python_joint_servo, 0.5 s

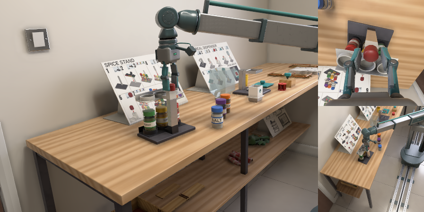R joints 38 101 204 203 0 -101 46, 723 -521 194, 0 0 -100, 99 11 0, 42. Torso joints 623. Base. Camera 1442 120 391, -69 -67 -27, -68 73 -7
arm.servo_j([0.660, 1.767, 0.204, 0.203, 0.002, -1.766, 0.800])
arm.gripper.move(0.042)
torso.move(0.623)
base.move(0.000, 0.000, 0.000)

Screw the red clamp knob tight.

arm.servo_j([0.660, 1.767, 0.205, 0.204, 0.002, -1.768, -0.476])
